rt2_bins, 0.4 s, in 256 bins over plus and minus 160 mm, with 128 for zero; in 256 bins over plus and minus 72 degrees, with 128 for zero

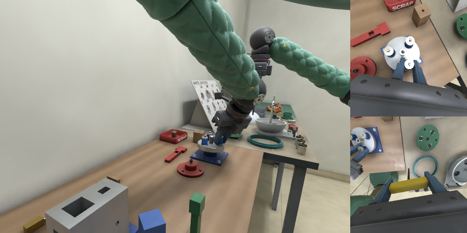R 501 -502 223, -1 0 -100, 18 -98 0, 79. L 570 -312 72, 41 -30 -86, -59 -80 0, 21. Camera 393 293 283, 50 -84 -22, -85 -52 4

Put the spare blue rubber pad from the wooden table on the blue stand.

0 128 128 128 128 128 128 94 128 128 127 128 128 128 255
